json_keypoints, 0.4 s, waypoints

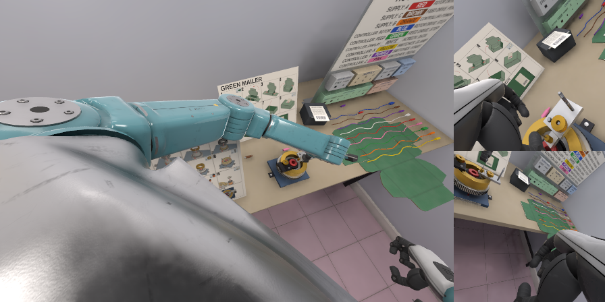R 340 -329 162, 0 0 -100, 98 20 0, 16, tips 16 25 107, 17 69 107, 6 43 74. L 530 7 137, 5 -5 -100, -77 -64 -1, 16, tips 17 -25 107, 17 -68 107, 6 -43 74. Base. Head 39 58. Camera 86 43 674, 41 33 -85, 63 -78 0
{"right": {"points": [339.7, -329.0, 282.3, 322.0, -333.0, 162.3, 357.3, -325.8, 162.3], "thumb": [16.4, 25.3, 106.5], "index": [17.1, 69.2, 107.4], "middle": [6.3, 43.4, 74.1]}, "left": {"points": [523.8, 13.1, 256.9, 515.9, -4.2, 137.0, 543.5, 18.7, 137.3], "thumb": [17.4, -24.9, 107.0], "index": [17.1, -68.3, 107.4], "middle": [6.3, -43.2, 74.4]}, "base": [0.0, 0.0, 0.000], "head": [0.681, 1.017]}

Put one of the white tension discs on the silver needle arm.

{"right": {"points": [339.8, -328.9, 282.3, 322.2, -332.9, 162.3, 357.2, -325.8, 162.3], "index": [17.7, 68.6, 107.4], "middle": [6.3, 43.3, 73.8]}, "left": {"points": [563.4, 57.1, 332.5, 548.9, 47.4, 212.2, 585.6, 59.8, 213.1], "thumb": [17.3, -22.9, 106.0], "index": [16.8, -69.9, 107.3], "middle": [6.3, -43.3, 73.8]}, "base": [0.0, 0.1, 0.000]}
